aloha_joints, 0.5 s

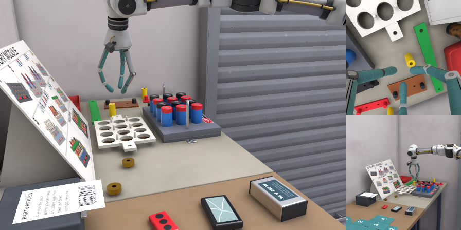R joints 112 30 -119 48 98 -83 59, 792 -458 99, 7 -27 -96, 71 -66 23, 29, tips 0 -21 199, 18 11 200, -18 10 200. Torso joints 251. Base. Camera 739 512 320, -13 -94 -31, -99 13 -1
[1.961, 0.519, -2.082, 0.838, 1.708, -1.450, 1.035, 0.17, 0.000, -0.021, 0.199, 0.018, 0.011, 0.200, -0.018, 0.010, 0.200, 0.251, 0.000, 0.000, 0.000]

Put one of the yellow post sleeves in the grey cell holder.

[1.841, 0.410, -2.066, 0.609, 1.668, -1.401, 0.955, 0.17, 0.000, -0.022, 0.200, 0.019, 0.011, 0.200, -0.018, 0.010, 0.200, 0.251, 0.000, 0.000, 0.000]
